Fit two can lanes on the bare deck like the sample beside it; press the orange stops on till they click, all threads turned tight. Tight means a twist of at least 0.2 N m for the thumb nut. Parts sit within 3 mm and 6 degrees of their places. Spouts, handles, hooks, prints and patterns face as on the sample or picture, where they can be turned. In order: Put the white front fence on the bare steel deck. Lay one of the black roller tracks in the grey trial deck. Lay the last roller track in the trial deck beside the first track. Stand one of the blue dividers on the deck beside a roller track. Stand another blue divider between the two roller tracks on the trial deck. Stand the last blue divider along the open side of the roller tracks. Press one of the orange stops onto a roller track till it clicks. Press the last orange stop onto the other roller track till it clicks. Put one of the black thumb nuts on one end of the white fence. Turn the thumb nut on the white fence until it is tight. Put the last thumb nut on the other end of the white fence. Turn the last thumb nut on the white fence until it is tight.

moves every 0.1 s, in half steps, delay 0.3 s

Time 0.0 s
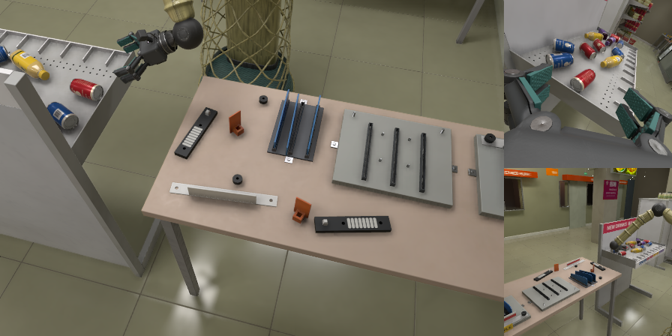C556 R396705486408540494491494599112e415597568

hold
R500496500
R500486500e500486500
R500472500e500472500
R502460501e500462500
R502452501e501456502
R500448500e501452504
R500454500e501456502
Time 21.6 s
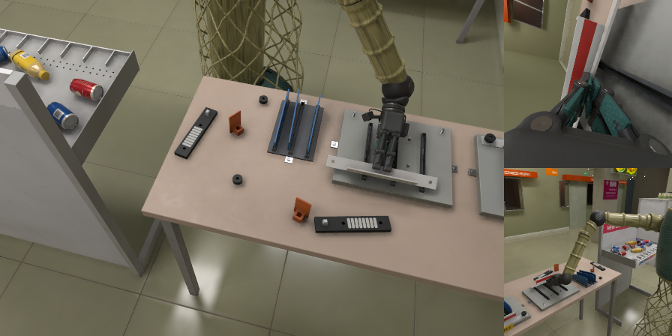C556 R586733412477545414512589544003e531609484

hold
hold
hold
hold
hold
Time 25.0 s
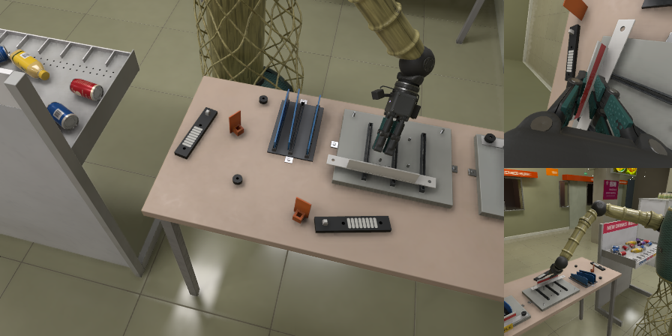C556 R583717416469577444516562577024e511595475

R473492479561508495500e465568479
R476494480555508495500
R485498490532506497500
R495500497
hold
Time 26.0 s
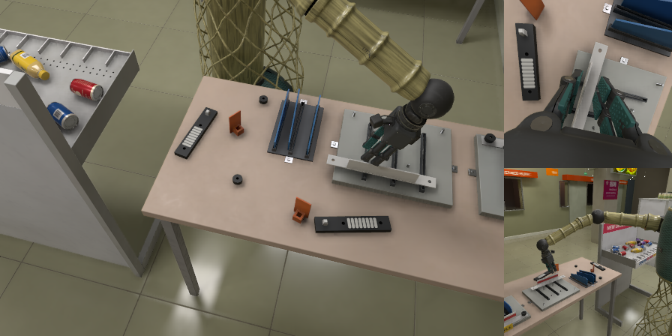C556 R574714409471595508528500596030e500612468

R492548502
R500532500500502500500
R502518501
R500506500
hold
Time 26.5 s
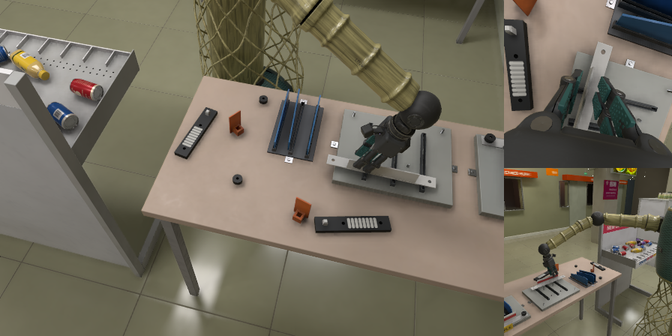C556 R571725409470595509528500596030e500618468

R500498500
R501500502500500500470
hold
R500498500
hold
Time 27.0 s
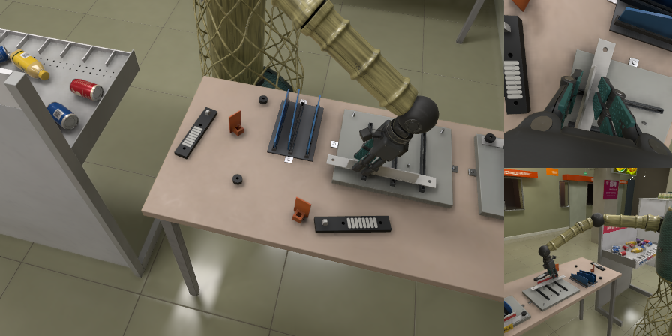C556 R571726409471595509528500596029e501618468

hold
hold
hold
hold
R504474505e491488496
R509452516
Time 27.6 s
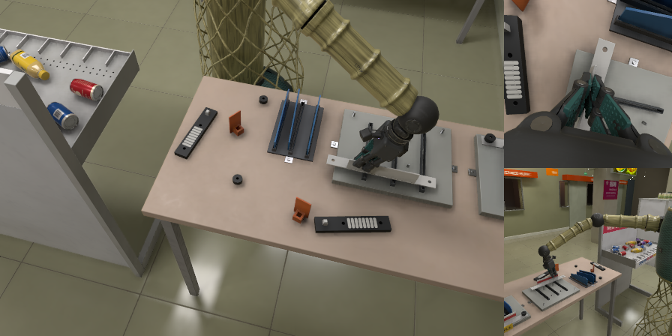C556 R571726409470595509528500596003e501618468

R522452550500498500500
R538472583
R549488600e510470506
R553500606e517480508
R551508606502498499500e526486509
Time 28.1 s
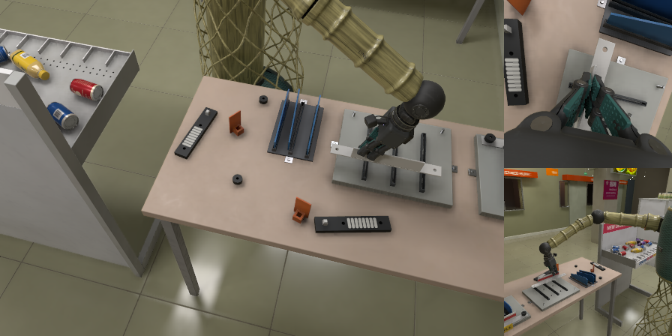C556 R575718419470595508527500596003e499610468

R550508602e528490511
R548510597e529492513
R541512586500498500500e530498512
R529516558
R516518533
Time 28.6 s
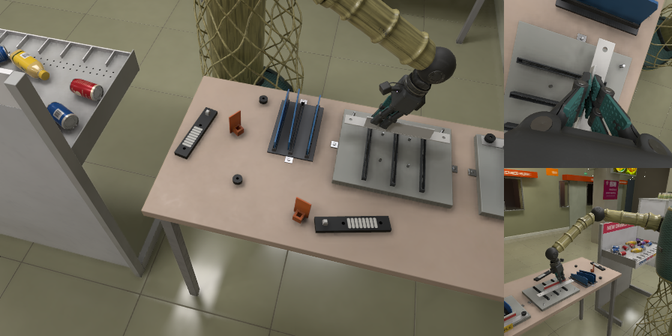C556 R590720449470595508526500597003e506606471

R506512515
hold
hold
hold
R500502500
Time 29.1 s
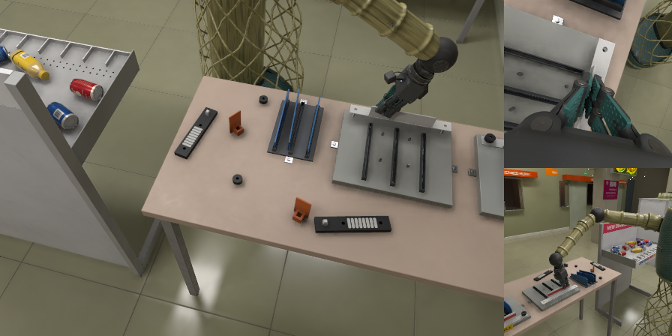C556 R594723456470595508525500597003e510607472

R499506498
R499508498
R499508498502500501500
R500508500
R500510500
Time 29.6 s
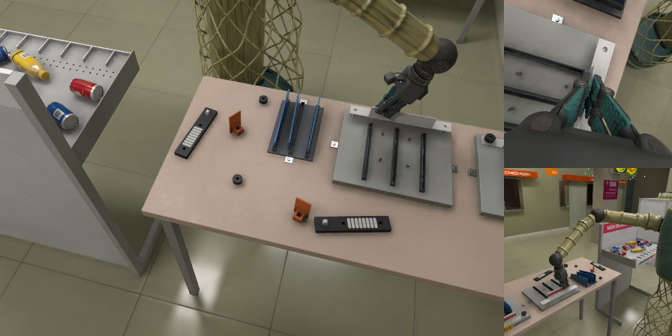C556 R594724456470595508525500597003e510607472

R500510500
R500512500
R502512501
R501508502
R500506500
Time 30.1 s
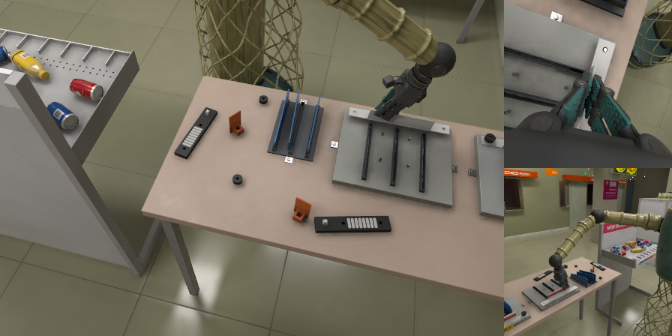C556 R594727455469595509526499597003e511610473

R500508500
R500510500
R501510502
R500496500
hold
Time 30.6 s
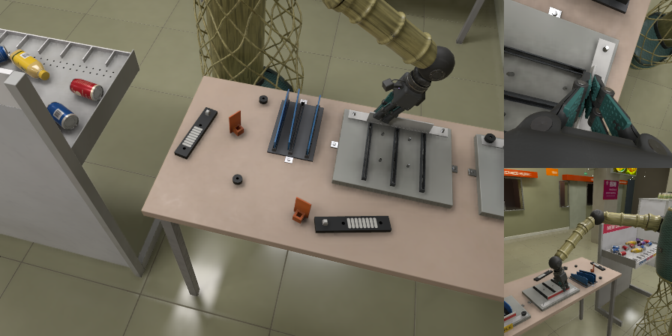C556 R593730455470595509526499597003e511611473

hold
hold
hold
hold
R501498502500502500512
hold
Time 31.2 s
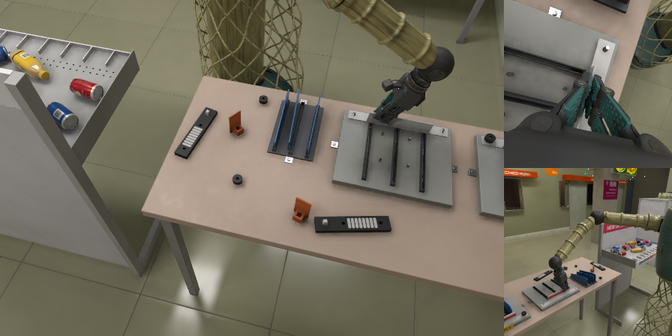C556 R593730455469595509525499597003e512611473

hold
hold
hold
hold
hold
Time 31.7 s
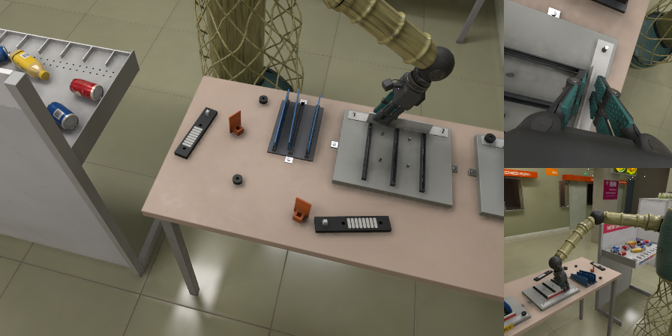C556 R594729456470595509526499596018e512611473

R500470500
R492442500498498501540
R458430497498488499500e448438486
R420440498499476498500e414438476
R395462495501470496500e397446473
R382486494501466496500e392454477
R379500497499466498500e391464481
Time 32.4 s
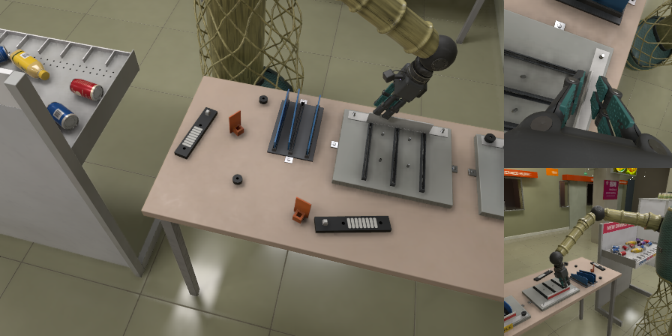C556 R585716455470595505517500598057e501599470

R377502498500466500500e390470486
R376500496500466500500e389474490
R374502496500466500500e391474496
R379502497498466501500e394476501
R379500497498466501500e387482505
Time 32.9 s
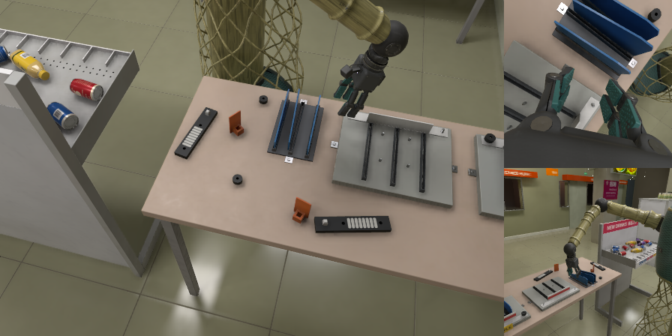C556 R552715454473596495485501599058e471588465

R378500495499466502500e386486509
R378502495497468503500e390488515
R381502496497468503500e390490521
R381502496497466505500e385494526
R378500495497466505500e383498533
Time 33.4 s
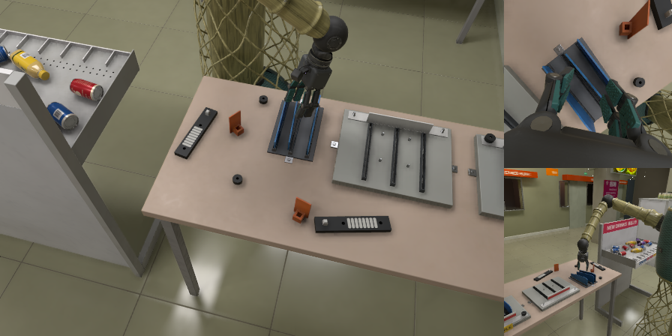C556 R521715453476596485457503590058e439583468

R379500497497468505500e382502540
R379502497495468505500e378508547
R380502495496468507500e372516555
R384500495496470507500e374522563
R388502494494470508500e378530568
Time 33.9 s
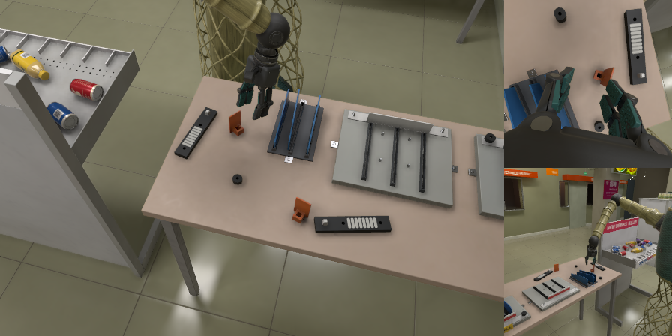C556 R485716452480594474428504569058e405584478

R395514495494470508500e387540570
R403530496494474508500e406548564
R435544498496482507500e448542536
R472546497497490505500e490526503
R495530497
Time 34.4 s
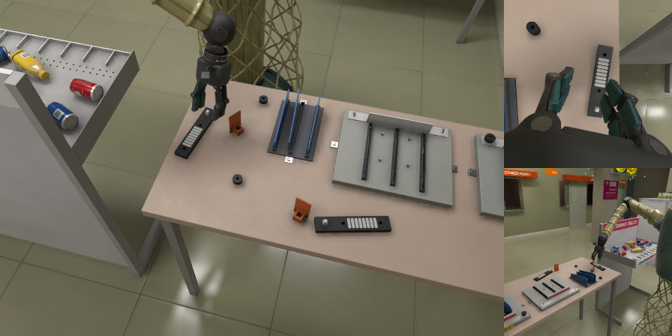C556 R458719451483592465412502548058e373594497

R502510499501500502500
hold
hold
R495518489
R490538478500502500500
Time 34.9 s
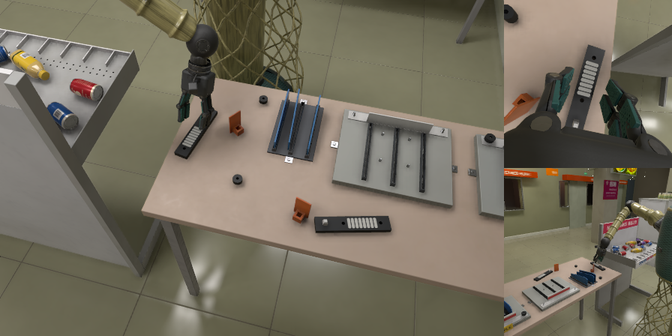C556 R452727450483592463409500542058e372597497

R493546481
R498540492e521514479
R501528502e517514485
R501516502e510506491
R502506499e503504497
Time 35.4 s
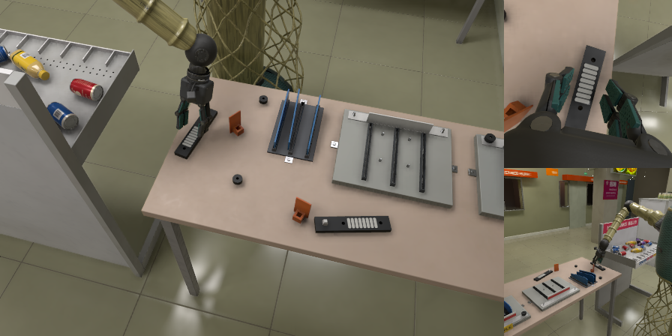C556 R450735447482591464410500543058e377599492

hold
hold
R501498502498500501460
R501498502498500501460
R501498502500500500460
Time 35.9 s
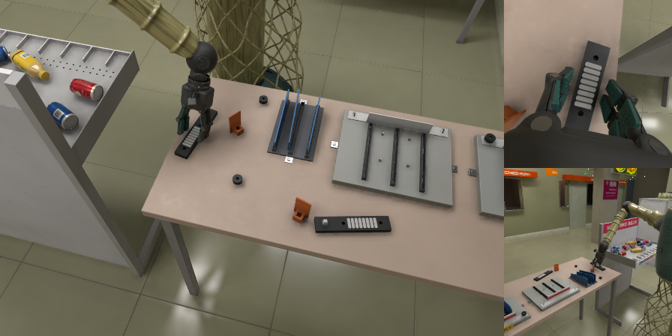C556 R450738447483591463410500543058e378600491

R501500502500500500490
R502500501500500500490
R502500501500500500490
hold
hold
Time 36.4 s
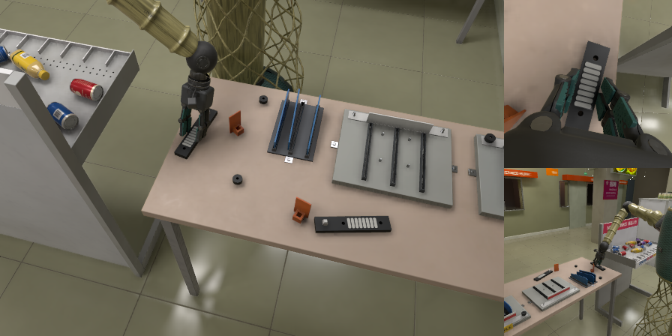C556 R450738447482591463410500543040e378600491

hold
hold
R500468500
R502436499500502500500e464484533
R513406501500512500500e469474532
R527394499501522502500e499460511
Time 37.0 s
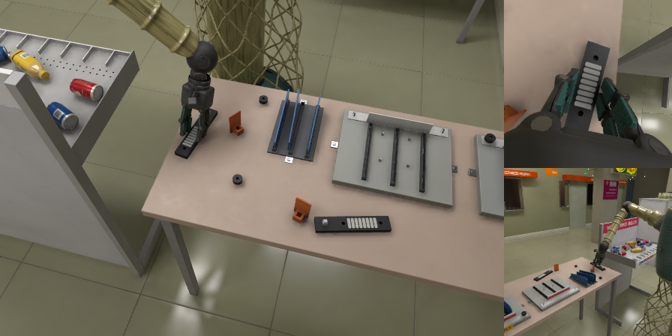C556 R450733447483591463410500543040e377599492

R548416493501532502500
R568450491501540502500
R580470490501544502500
R594480488500550500500e630460430
R605492489500554500500e640480429
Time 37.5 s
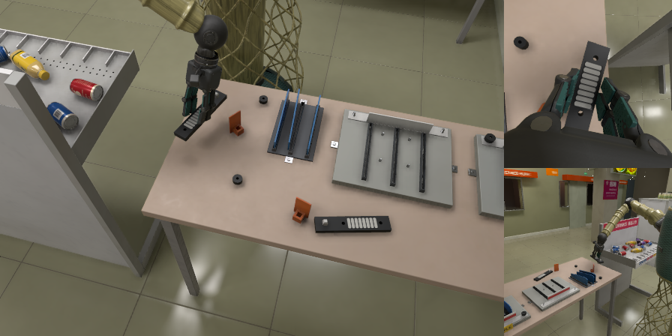C556 R461714446473591469425500566040e382588490

R617500486500558500500e650490435
R624502483499562498500e646502444
R629502484499564498500e637510455
R625500485499564498500e629514465
R625498485499564498500e621524472
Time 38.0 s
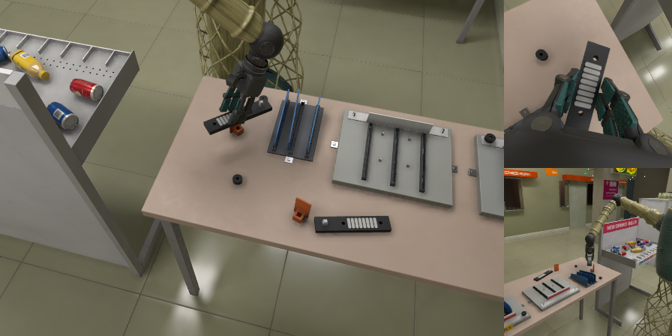C556 R488713442461591485465500594040e421583472

R624500483499562498500e610530479
R626500483500562500500e608534484
R624502483500564500500e603536489
R624500483498564499500e598538493
R624500483498564499500e593538499
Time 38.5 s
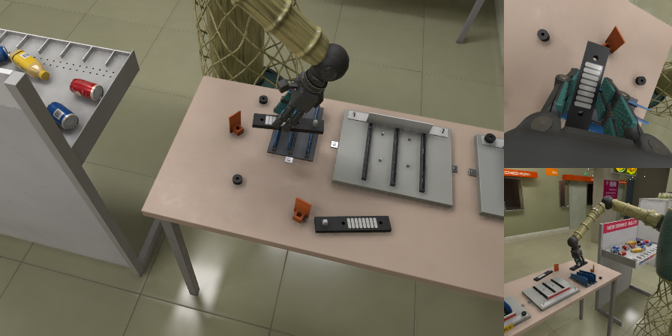C556 R523713438459591511524499597040e455590465

R624500482498564499500e590544502
R626502481498564499500e587548505
R624502482498564499500e581546508
R624500482498564499500e584546511
R623500480498564499500e585548515
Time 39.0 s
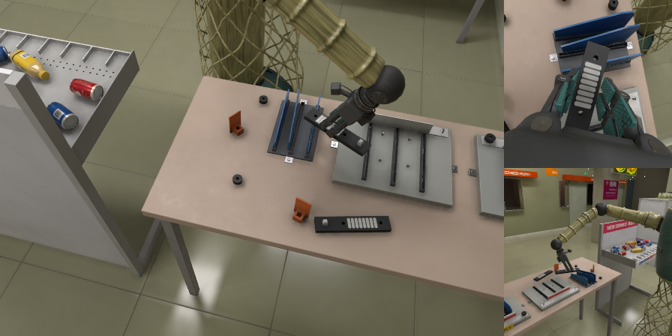C556 R558714433472591532576500565040e482601464

R625502479498564499500e583546522
R623506480498564499500e582550525
R621512480498562499500e579556530
R601530482498558499500
R573554486498550499500
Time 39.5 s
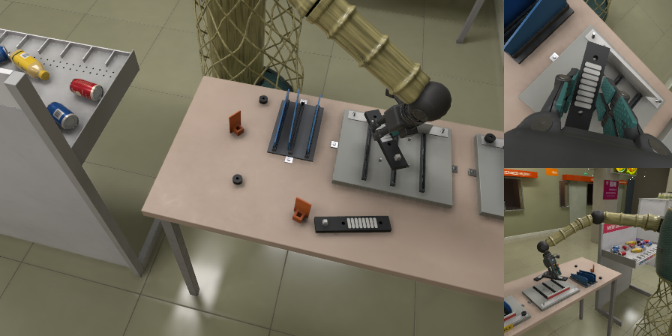C556 R592715428495590542600500510040e506615470

R538556487498532499500
R510546491
R496524495
hold
R497498497
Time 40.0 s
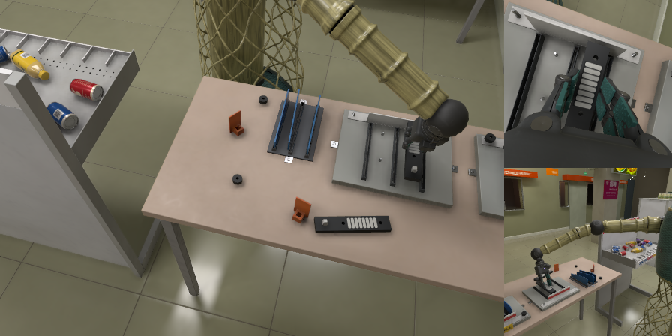C556 R610726426511590541596500474040e520631477

hold
hold
R500504500
R498508501498500501500
R499510502
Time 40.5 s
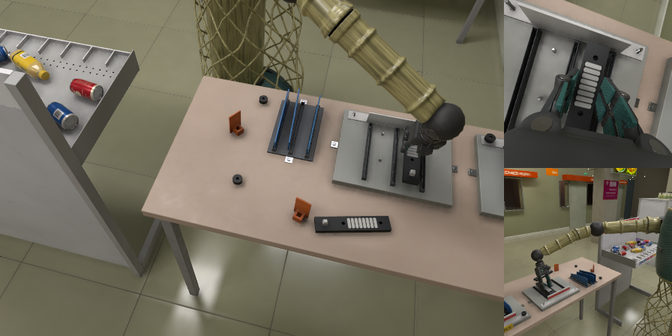C556 R609728425511591541597500474040e519631477

R498508501498502501500
R498510501
R500510500
R501512502
R501510502
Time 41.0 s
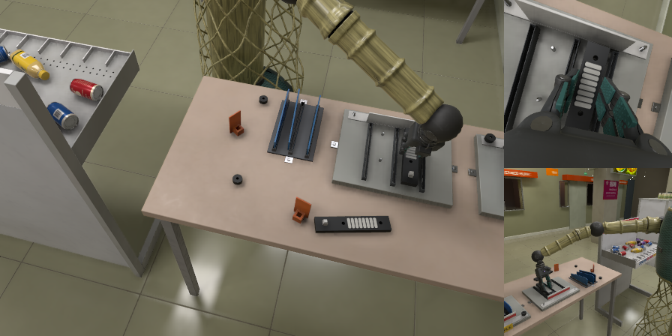C556 R609730425511591539596500473040e519632477

R500510500
R500510500
R500506500
R500504500
hold
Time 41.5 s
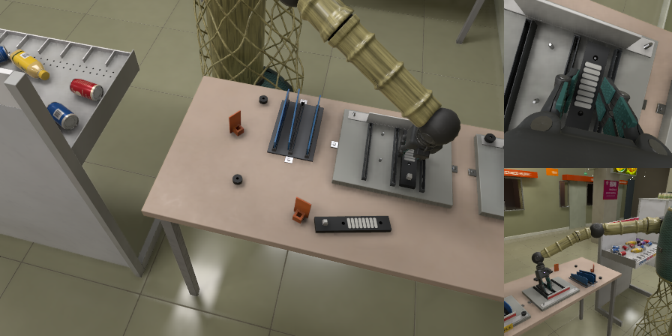C556 R609733426511591539596500473040e520635478

hold
R500500500
hold
hold
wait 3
R500500500501500502510
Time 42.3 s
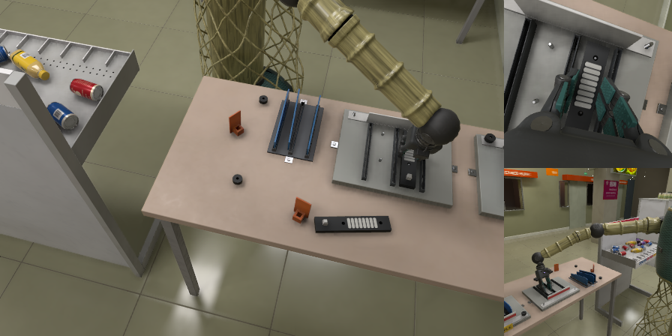C556 R609733426511591539596500473040e520635478

R500498500
R500498500500500500500
hold
hold
hold
hold
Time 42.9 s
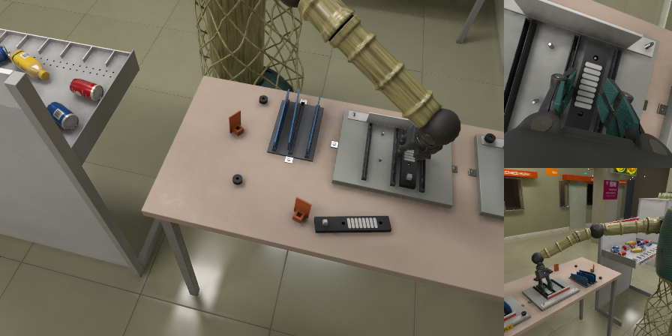C556 R609733426511591540596500473048e521635478

R497474497
R488450489498506501507
R466438462496524499500
R442456442495542497500
R427480425496554495500
R423494420498556492500e395470461
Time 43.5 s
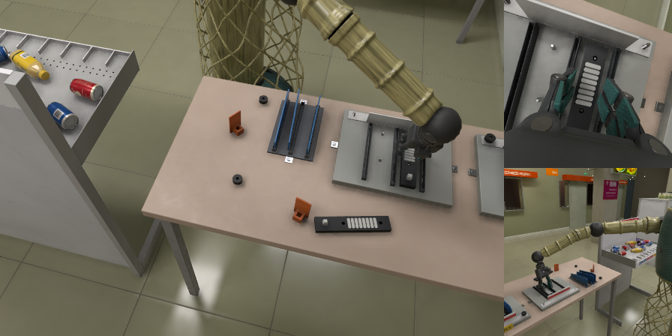C556 R607727423512592538595500469058e514626474

R423496420500556492500e398484469
R423494418501558489500
R423494420505558488500
R423498420507556488500
R423498418508554485500
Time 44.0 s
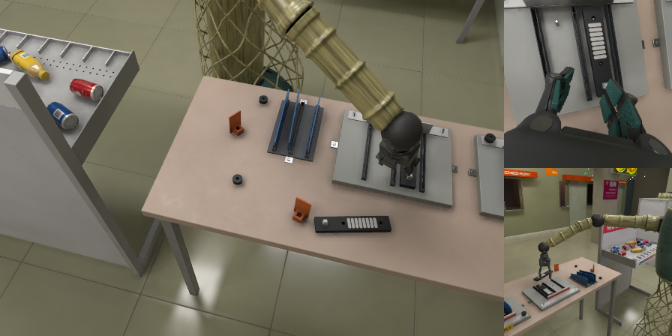C556 R585722400536591522563494423057e488618464

R423498418510554483500
R429502425510548483500e432526494
R437506433510544485500e445534495
R458518456509530487500
R477526477504518493500
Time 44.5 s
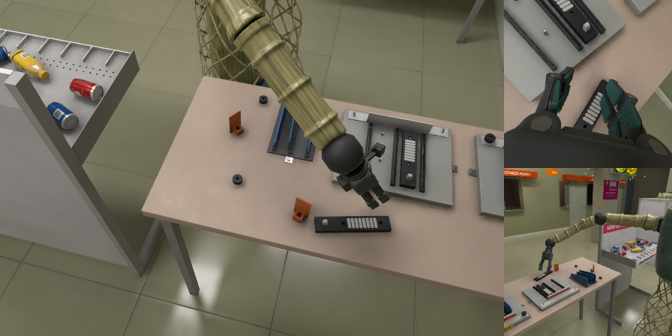C556 R566722380554584508521496402057e468621461

R491518492501508498500
hold
hold
hold
hold
